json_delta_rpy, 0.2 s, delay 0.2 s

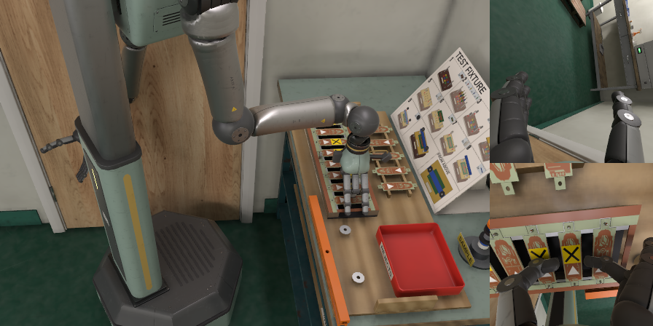R 406 -406 818, -2 -3 -100, -47 -88 4, 34, tips 0 -26 128, 23 103 129, 0 25 130, -23 100 132. L -218 254 655, -87 -17 -47, -50 39 77, 126, tips 0 76 145, 23 -74 147, 0 -74 147, -23 -74 147. Base. Camera -353 -1021 1845, 39 58 -71, 85 -53 3

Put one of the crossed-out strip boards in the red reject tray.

{"right": {"grip": 0.19, "thumb": {"thumb_x": 0.0, "thumb_y": 7.6, "thumb_z": 0.3}, "middle": {"middle_x": 0.0, "middle_y": -3.0, "middle_z": 0.0}}}
